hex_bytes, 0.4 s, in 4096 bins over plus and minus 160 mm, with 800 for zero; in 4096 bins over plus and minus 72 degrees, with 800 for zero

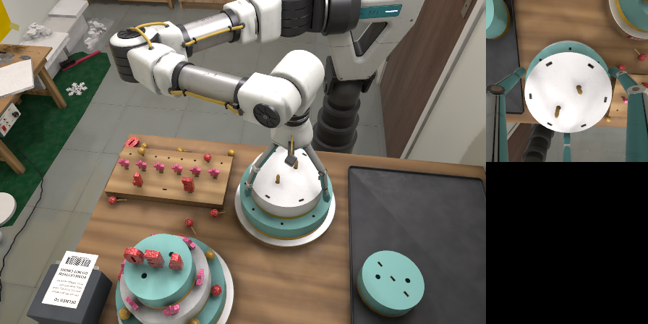R 74 695 483, 0 100 0, -81 0 59, 175, tips 0 -101 197, 87 51 197, -87 50 197. Base. Camera 1638, -3 79 61, 100 4 0

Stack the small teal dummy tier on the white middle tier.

800806718800800800000800800800800800800800800800800800800
